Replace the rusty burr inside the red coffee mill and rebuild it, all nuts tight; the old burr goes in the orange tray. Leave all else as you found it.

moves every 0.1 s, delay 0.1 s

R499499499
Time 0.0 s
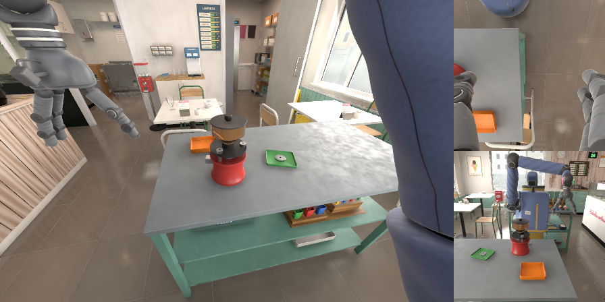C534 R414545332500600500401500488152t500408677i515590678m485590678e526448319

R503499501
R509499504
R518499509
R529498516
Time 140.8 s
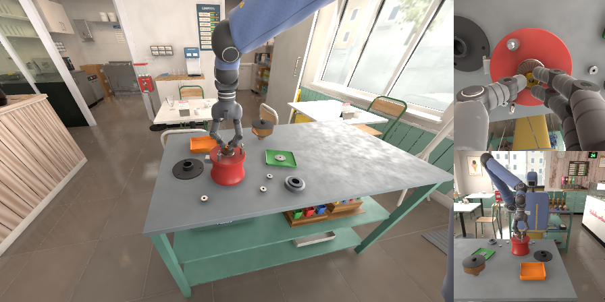C534 R498582379500600500600500494006t500485676i515514677m485513678e582448318

R500501497500451500500t500503499i500496499m500499499
R500497497500463500500t500501500i500498500m500499500
R499492498500484500500t500499500i500499500m500500501e503500498
R499492498t500497500i500502500m500502500e506503502
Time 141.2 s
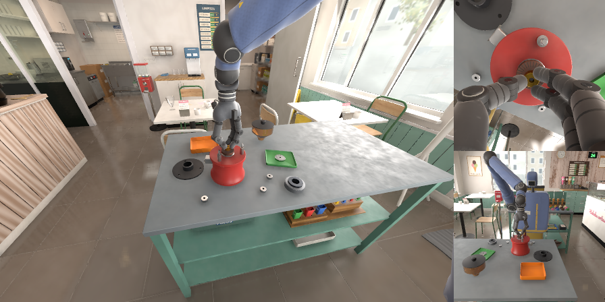C534 R498582378500600500579500561006t500486675i515515678m485513678e577444314

R500495499500499500500
Rt500498501m500504500
Rt500498501i500502500
Rt500498501
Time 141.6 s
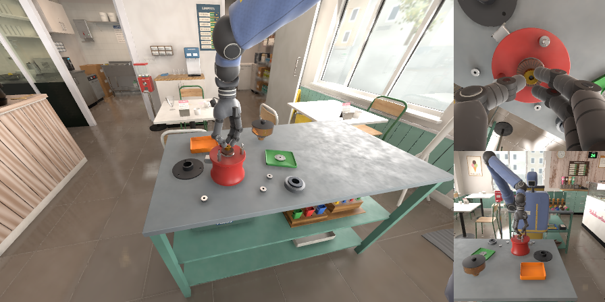C534 R498579378500600500574500567010t500483675i515516678m485515678e579444313

R498499499500512500500e515515517
R498499499500531500500e530532533
R500500501500543500500
R500499501500547500500
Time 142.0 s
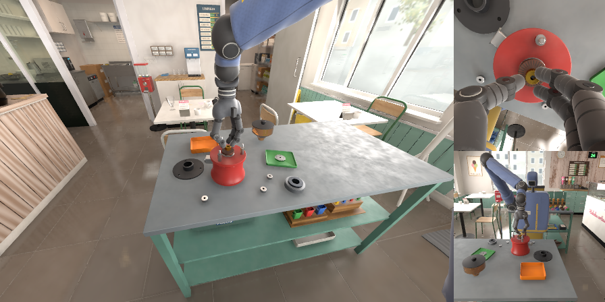C534 R498579378500600500588500548013t500482676i515517678m485517678e586450320

R498497499500548500500
R498499499500548499500
R499499500500548499500e505512511
R500500500500548500500
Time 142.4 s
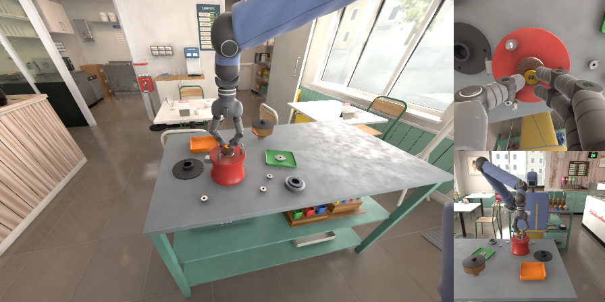C534 R498579379500600500597500477013t500482676i515517678m485517678e590457326

R501499500500548500500e507511509
R500499500500548500500
R500499499500548500500
R500499499500548500500e506511509
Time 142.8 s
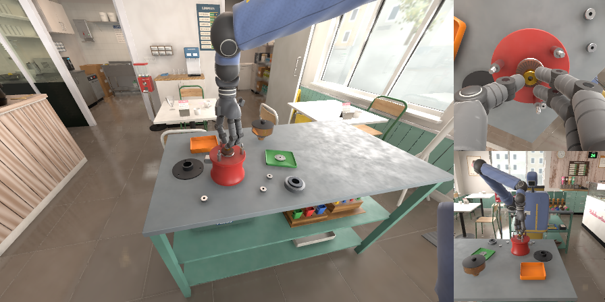C534 R498579379500600500556500417013t500482676i515517678m485517678e593462330

R500499499500548499500
R499498498500547499500
R500499499500546500500e505509505
R501499499500544500500e503503501
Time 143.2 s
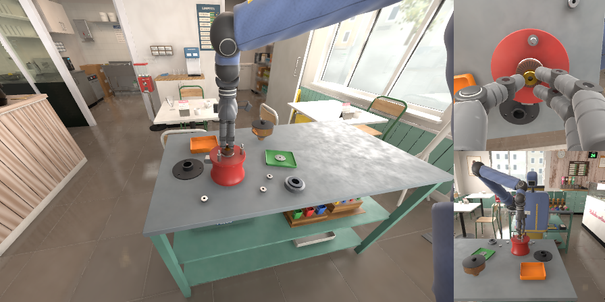C534 R499579379500600500486500401013t500482676i515517678m485517678e596467333

R501499498500543500500e503504502
R500499498500545500500
R500499498500547500500e505511508
R500499498500547500500
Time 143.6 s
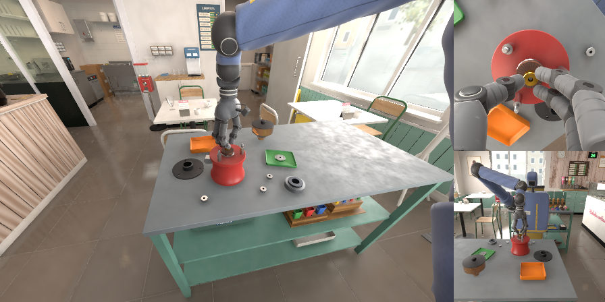C534 R499579379500600500426500433013t500482676i515517678m485517678e598469335

R499499497500547500500e504511507
R499499498500547500500
R499498498500546500500e503509507
R499499498500546500500
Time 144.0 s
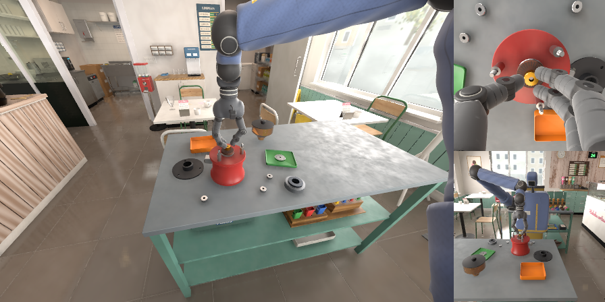C534 R499579379500600500400500498013t500482676i515517678m485517678e600473337

R499499498500545500500e503510507
R498499498500546500500
R498499497500547500500e502509506
R498499498500546500500
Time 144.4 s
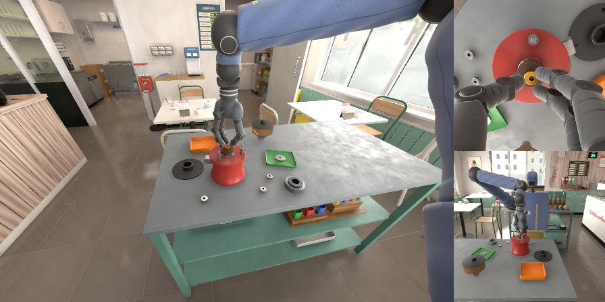C534 R499579378500600500423500564013t500482676i515517678m485517678e601477340

R498500498500540500500t500504500i500496500m500496500e501508505
R499506498500523500500t500502499i500498499m500497499e500503502
R499509498t500500501i500499500m500499500e499500500
Rt500501500i500499500m500498500
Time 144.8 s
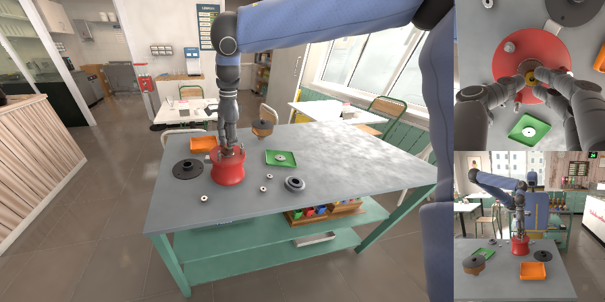C534 R499581378500600500469500595009t500484676i515515678m485515678e601478341

Rt500505499i500497500m500496500
Rt500509496i500494498m500493498
Rt500509497i500493498
R499502498499494500500t500508497m500492498
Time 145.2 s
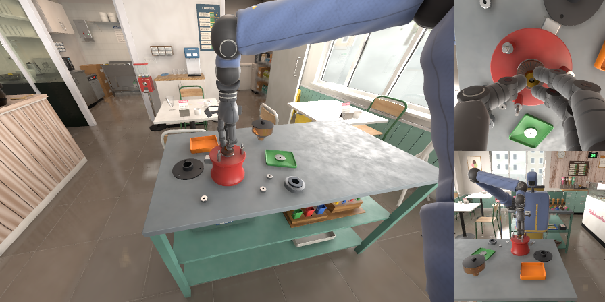C534 R499582378500600501470499595006t500486676i515514678m485514678e601478341

R500502498499476500500t500504499i500495498m500494498
R500502499500460500500t500501500i500497499m500497499e499496497
R500502499500454500500t500501500i500496499m500496499
R500502498500453499500t500502499e498494496
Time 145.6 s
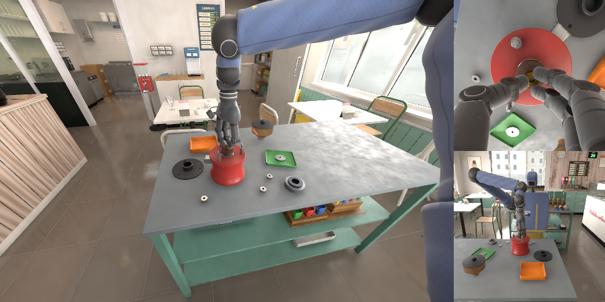C534 R499581378500600500441500580003t500488675i515514678m485513677e600476340

R500502499500453499500
R499502499499453500500t500501500i500497499m500497499e497494496
R499502499499452500500
R500502498500452500500t500503499i500497499m500496499e497494496
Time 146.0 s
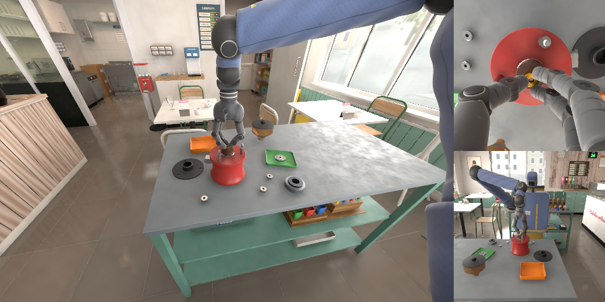C534 R499581379500600500402500522003t500487675i515513678m485513677e599472337

R499502498500451500500t500502499i500498499m500497499
R499502498500451499500e495493496
R499502499500451499500e494491495
R499502499500450500500t500503499i500497499m500496499
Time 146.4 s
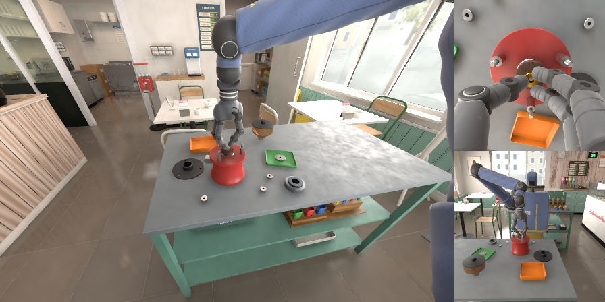C534 R499581379500600500412500453003t500487675i515513677m485513677e597468335

R499502498500451500500e495493495
R499502498500450500500t500505499i500496499m500496499
R498502498500451499500e493491495
R499502498500451499500t500506498i500495498m500495498
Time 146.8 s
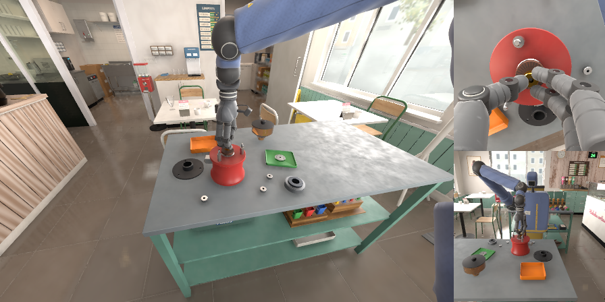C534 R499581380500600500468500405003t500487675i515512677m485512677e595464332

R498502498500451500500e493492494
R499502498499452500500
R498502498500452500500e492491494
R498503498500450500500
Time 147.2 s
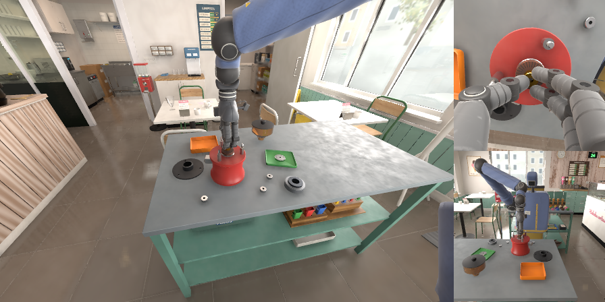C534 R498581379500600500539500408000t500490674i515512677m485511677e591459328

R498502498500450500500
R498502498500451500500e491491492
R498502497500451500500
R498502497500451500500
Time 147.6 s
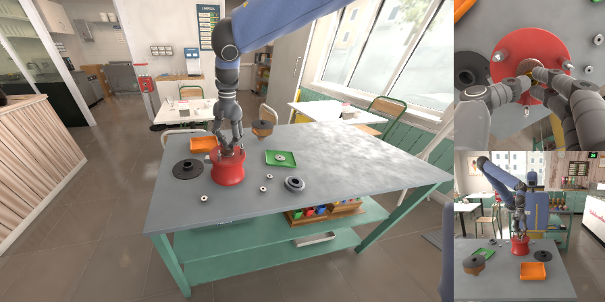C534 R498581379500600500591500459000t500491673i515513677m485511677e587454324

R499502497500451500500e491491492
R499502497500450500500
R499502497500450500500
R499502497500452500500e490491492
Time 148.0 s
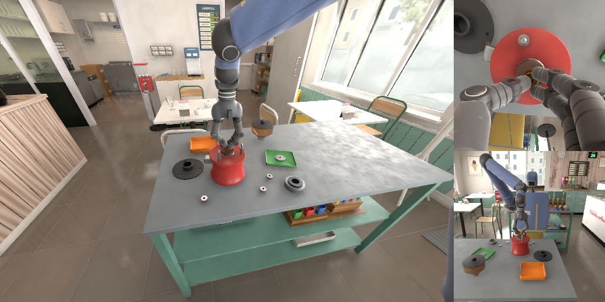C534 R498581379500600500597500523000t500491673i515513677m485512677e583449319

R499501497500455500500
R499496497500473500500t500498501i500497499m500498499e499497497
R499492497t500493502i500501500m500503500e506502501
R499492498t500490503i500504501m500505501e506503502
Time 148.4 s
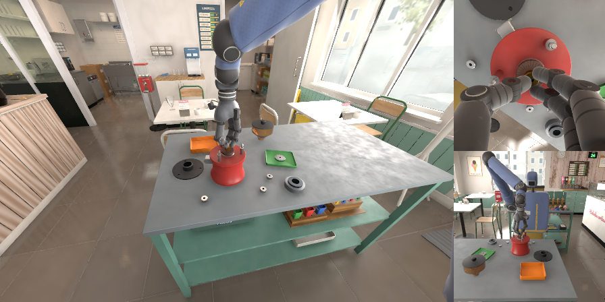C534 R498581378500600500562500579000t500491673i515514677m485512677e580446316

Rm500506501
hold
hold
hold
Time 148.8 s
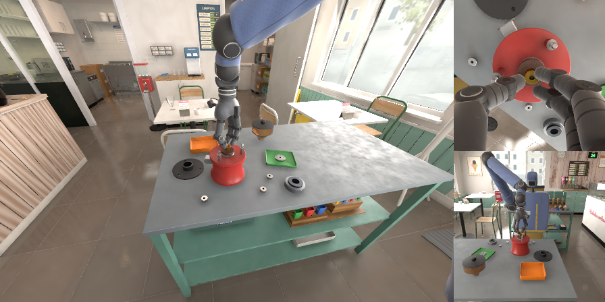C534 R498579378500600500561500580012t500483676i515517678m485516678e581446315

R499499499t500499500
R499499499
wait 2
R499499500500521500500e511512512
R499499500500542500500
R499500500500549500500
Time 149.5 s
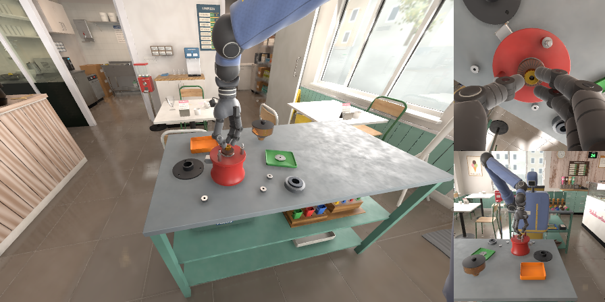C534 R498579378500600500577500564014t500481676i515517678m485518678e583448317

R498499500500549500500
R498499499500548500500e507512512
R499499500500548499500
R499499500500547499500
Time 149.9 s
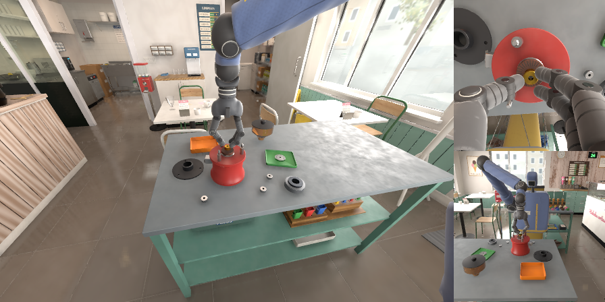C534 R498579379500600500600500495014t500481676i515517678m485518678e588454323

R500499500500548500500e508512511
R500499500500547500500
R500499499500547500500
R500499499500547500500e506512509
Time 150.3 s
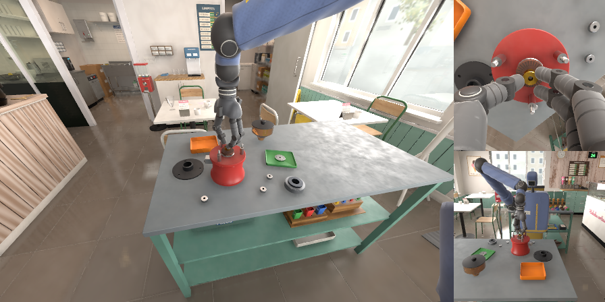C534 R498579379500600500571500429014t500481676i515517678m485518678e592459327

R500499499500547499500
R500499499500546499500
R500499499500547500500e507512509
R501499499500547500500
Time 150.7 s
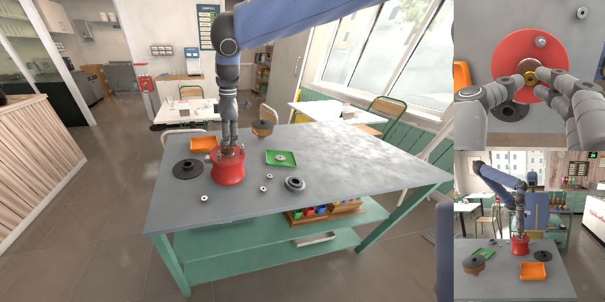C534 R499579379500600500506500400014t500481676i515517678m485518678e595463331

R500498499500547500500e505511508
R500499498500547500500
R500499498500547499500e505511508
R500499498500547500500
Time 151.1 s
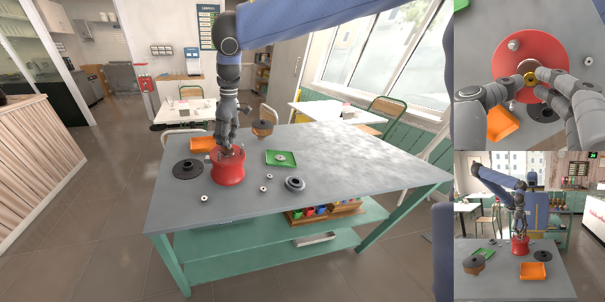C534 R499579379500600500438500422014t500481676i515517678m485518678e597468334

R499499498500548500500e504510507
R500500498500547500500
R499498498500547499500
R499499497500547500500e503509506
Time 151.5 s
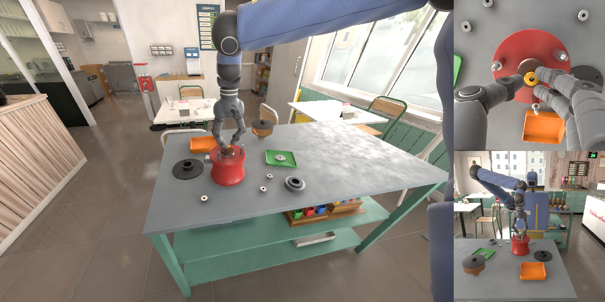C534 R499579379500600500403500475014t500481676i515517678m485518678e599472337

R499499497500547500500
R499498498500547500500
R498499498500547500500e503510507
R499500498500547500500t500499500i500501500m500501500
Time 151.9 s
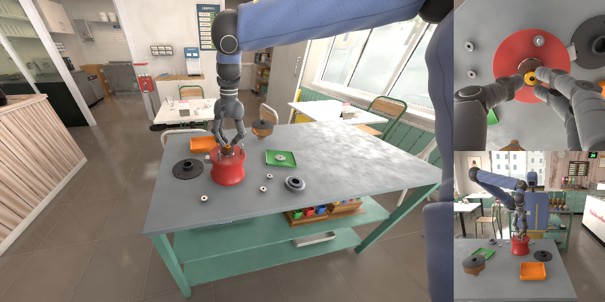C534 R499579378500600500415500553014t500481676i515517678m485518678e601476339

R498499498500547500500t500496500i500504500m500504500e502509506
R498499498500547500500
R498500498500540500500e501507504
R498504499500521500500m500501500e499501501
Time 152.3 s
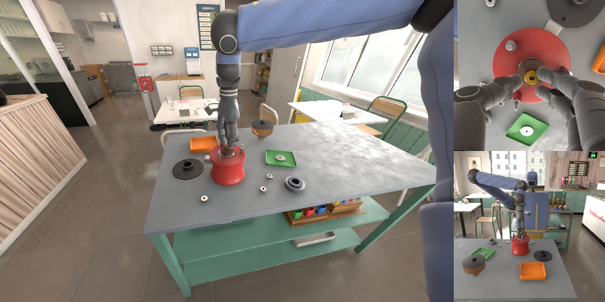C534 R499579378500600500471500596021t500478676i515520678m485521678e601479342

R499507499e498497499
R499507498e499496498
R500506498t500504500i500494500m500495500e499497498
hold
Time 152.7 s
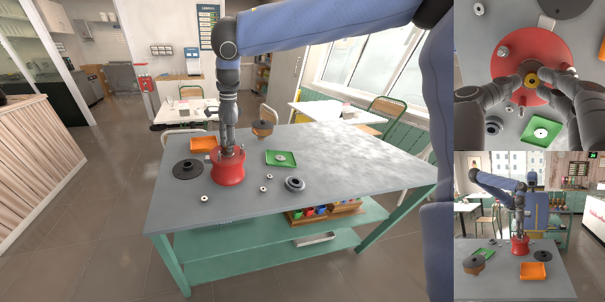C534 R499583378500600500482500598022t500477676i515521678m485521678e601478341

Rt500504500i500498500m500495500
R499499499t500504500i500500499m500495500
Rt500501500m500499500
Rt500504499i500493498m500497499
Rt500508497i500489497m500493497
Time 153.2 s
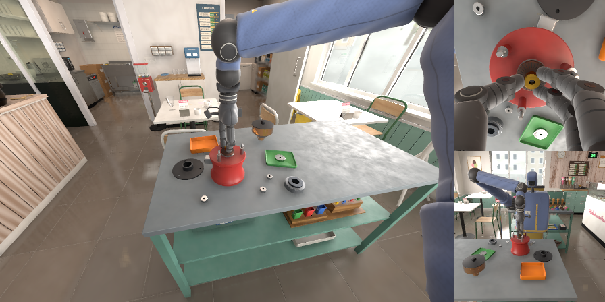C534 R499583378500600500482500598015t500481677i515520678m485517679e600478341

Rt500509496i500488497m500492497
Rt500509496m500492497
hold
hold
R500499499500480500500
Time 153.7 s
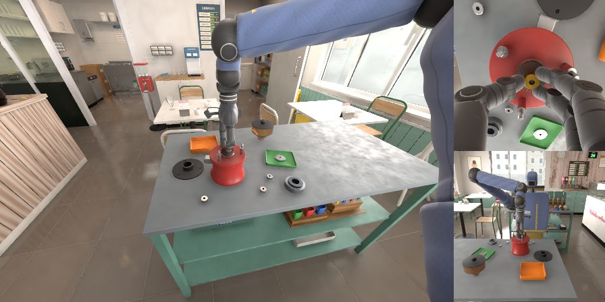C534 R499583378500600500482500598012t500482676i515518678m485516678e600478341

R500498499500460500500e499495496
R500498499500453500500t500510496i500489496m500492497
R500499499500452499500t500512496i500488496m500491497e497492495
R500499499500453499500t500513494i500487495m500490496
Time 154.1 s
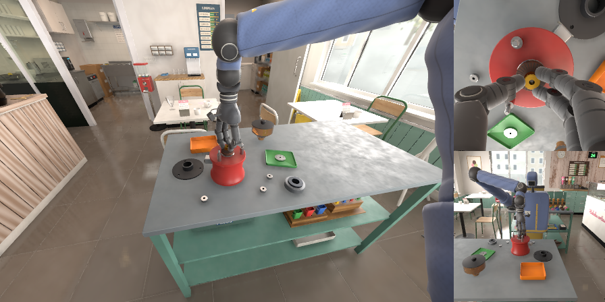C534 R499583378500600500438500578012t500482676i515518678m485516678e600475339

R499498499500454500500t500513495e497492494
R500498499500454500500
R499498499500453500500e496492495
R499498499500453500500
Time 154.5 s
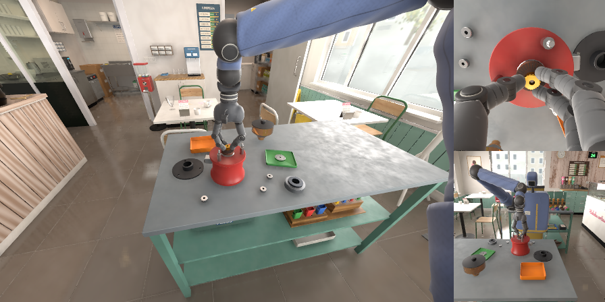C534 R499583379500600500402500517011t500483676i515517678m485515678e599471336

R499498498500453500500e495491495
R499498498500453499500
R499498498500453499500e494491494
R499498498500453500500
